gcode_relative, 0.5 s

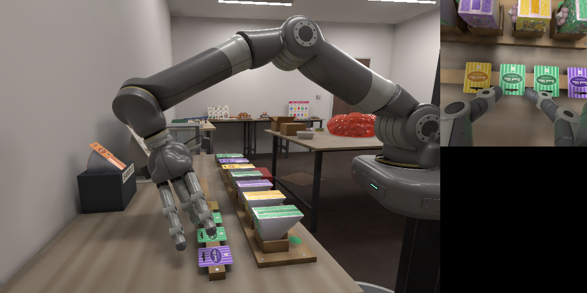R 601 216 822, -39 -13 -91, -31 95 0, 36, tips 0 -31 176, 30 124 157, 0 29 178, -30 125 157. Base. Camera 453 681 1071, 18 -96 -19, -98 -18 -1

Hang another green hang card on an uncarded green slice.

G91 G1 X0.0 Y-0.5 Z-3.9 A0.0 B0.0 C0.0 S30.9
M100 (thumb) 0.0 4.1 0.1
M100 (middle) 0.0 -4.2 0.1
